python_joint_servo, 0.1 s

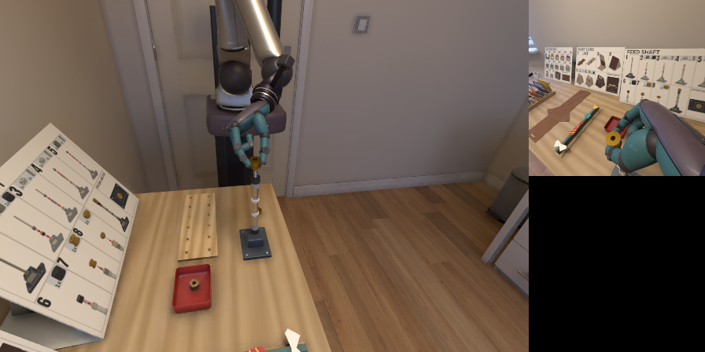R joints 13 15 30 126 85 -45 4, 537 -2 250, 68 15 -72, 21 -98 0, 7, tips 16 32 124, 16 63 125, 7 45 65, -10 42 58, -21 41 53. Torso joints 655. Camera 1030 -80 533, -82 17 -54, 18 98 3
arm.servo_j([0.234, 0.260, 0.528, 2.192, 1.481, -0.789, 0.067])
arm.gripper.move(0.007)
arm.move_thumb(0.016, 0.032, 0.124)
arm.move_index(0.016, 0.063, 0.125)
arm.move_middle(0.007, 0.045, 0.065)
arm.move_ring(-0.010, 0.042, 0.058)
arm.move_little(-0.021, 0.041, 0.053)
torso.move(0.655)

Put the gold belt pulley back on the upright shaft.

arm.servo_j([0.229, 0.280, 0.523, 2.199, 1.449, -0.797, 0.102])
arm.gripper.move(0.000)
arm.move_thumb(0.016, 0.037, 0.123)
arm.move_index(0.016, 0.057, 0.124)
